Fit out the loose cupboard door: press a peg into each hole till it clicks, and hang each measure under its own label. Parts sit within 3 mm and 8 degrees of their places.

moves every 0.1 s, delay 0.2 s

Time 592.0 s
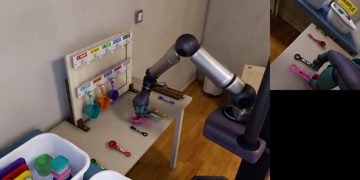C532 R516711517500600500442500419026t515526625i523567625m507568626r490540566l479539559e559596489

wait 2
R501506500
R501514499
R501521499
R501523499
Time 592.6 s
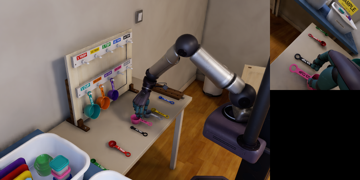C532 R516711517500600500442500419026t515526625i523567625m507568626r490540566l479539559e559597489

R501521500
R501518500
R501512500
R501507500
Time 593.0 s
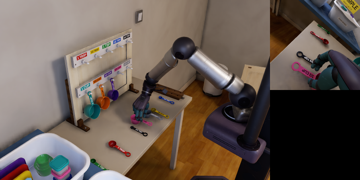C532 R515718517500600500442500419026t515526625i523567625m507568626r490540566l479539559e556601491

hold
hold
hold
Rt500506500i500496501m500494500
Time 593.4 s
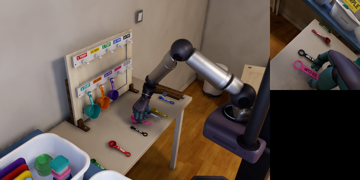C532 R515721517500600500442500419026t515526625i523567625m507568626r490540566l479539559e555603492

hold
Rt500506500i500495500m500494500
Rt500506500i500493500m500494500
Rt500506500i500493500m500494500
Rt500502499i500498499m500498499
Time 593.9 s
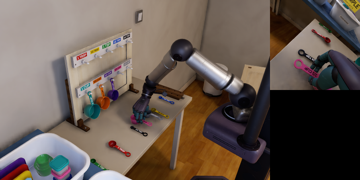C532 R515722517500600500442500419016t515531625i523563626m507562626r490540566l479539559e555603492

Rt501511496i499496497m499496497r500500499
Rt502519493i499493497m499493496r500500497l500500497
R502497500t503523492i498490497m499490496l501500497
R502487500t502521493m500490496r500500497
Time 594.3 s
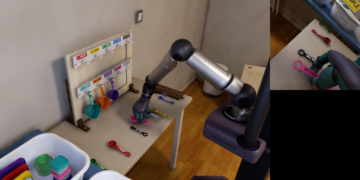C532 R515721517500600500442500419013t515532625i524560626m507560626r490540565l479539559e555603492

R501475500499501501500i498489496r500500497l501501498
R501467502496505503500m499490495l501501498
R502465503493510505500r500500497l500500498
R502470506489515506500l500500498
